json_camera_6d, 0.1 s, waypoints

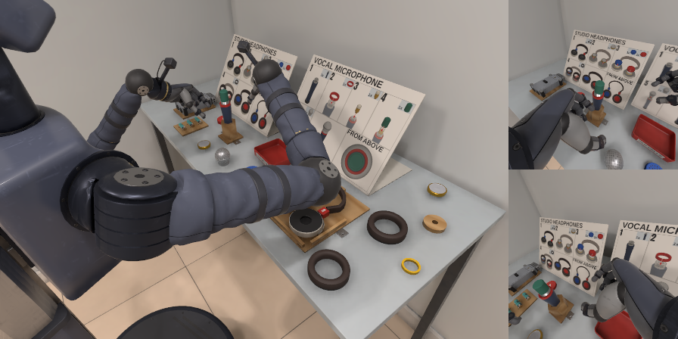R 10 -232 975, -43 33 84, 67 -51 54, 29, tips 15 16 124, 15 78 126, 6 44 74, -10 40 66, -22 39 60. L -162 -196 1006, 69 60 40, -10 63 -77, 35, tips 15 -12 124, 15 -81 125, 6 -43 74, -10 -40 65, -21 -39 59. Base. Camera 637, -9 -78 -62
{"right": {"position": [0.010, -0.232, 0.975], "rotation": [-0.605, -0.796, 0.004, 0.672, -0.508, 0.538], "gripper": 0.029, "thumb": [0.015, 0.016, 0.124], "index": [0.015, 0.078, 0.126], "middle": [0.006, 0.044, 0.074], "ring": [-0.010, 0.040, 0.066], "little": [-0.022, 0.039, 0.060]}, "left": {"position": [-0.162, -0.196, 1.006], "rotation": [0.717, -0.493, -0.493, -0.096, 0.631, -0.770], "gripper": 0.035, "thumb": [0.015, -0.012, 0.124], "index": [0.015, -0.081, 0.125], "middle": [0.006, -0.043, 0.074], "ring": [-0.010, -0.040, 0.065], "little": [-0.021, -0.039, 0.059]}, "base": [0.000, 0.000, 0.000]}

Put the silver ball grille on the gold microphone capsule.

{"right": {"position": [0.009, -0.232, 0.974], "rotation": [-0.609, -0.793, 0.002, 0.667, -0.511, 0.543], "gripper": 0.030, "thumb": [0.016, 0.016, 0.124], "index": [0.015, 0.078, 0.126], "middle": [0.006, 0.044, 0.074], "ring": [-0.010, 0.040, 0.066], "little": [-0.022, 0.039, 0.059]}, "left": {"position": [-0.152, -0.114, 1.022], "rotation": [0.665, -0.352, -0.658, -0.373, 0.607, -0.702], "gripper": 0.035, "thumb": [0.015, -0.012, 0.124], "index": [0.015, -0.081, 0.125], "middle": [0.006, -0.043, 0.074], "ring": [-0.010, -0.040, 0.065], "little": [-0.021, -0.039, 0.060]}, "base": [0.000, 0.000, 0.000]}
